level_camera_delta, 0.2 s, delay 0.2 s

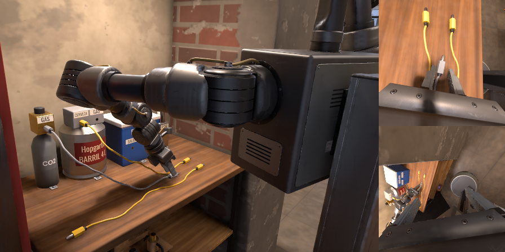R 490 43 1027, -38 92 7, 92 39 -11, 110. L -49 497 981, 40 86 34, 66 -1 -75, 29. Camera 534, 1 31 95, 100 -5 0

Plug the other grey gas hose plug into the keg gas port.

R500500499 L505521504500500500500
